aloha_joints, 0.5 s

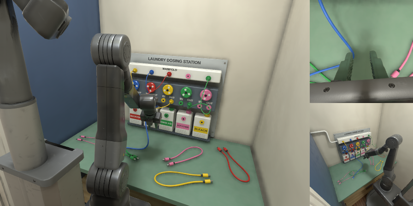R joints -10 17 111 -6 22 10, 517 5 180, 51 5 -86, 9 -100 0, 30. Torso joints 416. Base. Camera -345 -300 663, 89 31 -35, 34 -94 4
[-0.174, 0.290, 1.929, -0.112, 0.387, 0.179, 0.28, 0.416, 0.000, 0.000, 0.000]

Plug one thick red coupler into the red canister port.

[0.270, 0.412, 1.765, 0.468, 0.524, -0.804, 0.28, 0.416, 0.000, 0.000, 0.000]
